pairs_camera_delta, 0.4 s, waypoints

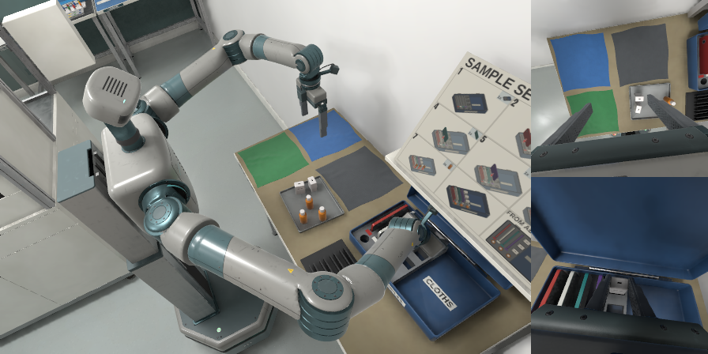R 540 188 998, 70 18 69, 44 64 -62, 39. L 177 -201 1176, 18 62 77, 40 67 -63, 128. Base. Camera 1078, -18 -62 -77

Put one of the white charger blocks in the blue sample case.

R: position x=+1 y=+3 z=+5 grip=-10 | L: position x=+0 y=+0 z=+0 rotation rx=+0.0 ry=+0.0 rz=+0.0 | base forward=+0 left=+0 turn_left=+0.0
